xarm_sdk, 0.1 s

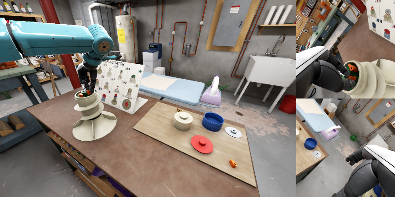R 397 -368 421, 0 0 -100, 100 0 0, 96, tips 15 -12 123, 21 106 124, 4 106 125. L 536 409 218, -17 3 -99, -16 -99 0, 1, tips 15 -36 125, 16 -58 125, 7 -45 65. Base. Head 18 32. Camera 197 28 441, 81 26 -53, 31 -95 0
right.set_servo_cartesian([397.4, -368.2, 420.8, 180.0, 0.0, 90.1])
right.set_gripper_position(850)
right.move_thumb(15.0, -12.0, 123.1)
right.move_index(21.2, 105.6, 124.3)
right.move_middle(4.0, 106.3, 125.3)
left.set_servo_cartesian([535.8, 409.2, 218.3, -180.0, 9.8, -9.5])
left.set_gripper_position(7)
left.move_thumb(14.9, -35.7, 125.4)
left.move_index(15.7, -58.3, 125.5)
left.move_middle(6.6, -44.7, 64.5)
base.move(0.0, 0.0, 0.0)
head.move(18.1, 31.8)

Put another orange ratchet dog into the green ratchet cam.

right.set_servo_cartesian([397.4, -368.0, 420.9, 180.0, 0.0, 90.1])
left.set_servo_cartesian([535.9, 409.8, 217.8, -180.0, 9.8, -9.4])
left.set_gripper_position(70)
left.move_thumb(14.9, -31.2, 124.4)
left.move_index(14.8, -64.8, 125.5)
left.move_middle(6.6, -44.7, 66.5)
base.move(0.0, 0.1, 0.0)
